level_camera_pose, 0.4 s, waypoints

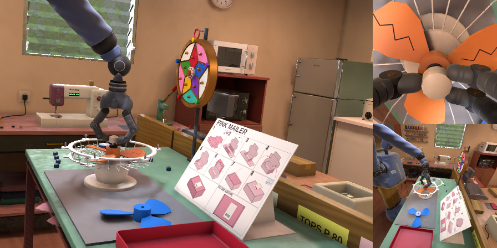R -221 315 1384, 0 100 0, 100 0 -3, 25, tips 0 -25 158, 15 22 159, -15 23 159. Base. Camera 1333, 2 16 99, 99 -10 0
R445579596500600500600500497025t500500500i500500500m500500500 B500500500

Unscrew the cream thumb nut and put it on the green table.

R444579596500600500600500497010t500508497i500493497m500492496
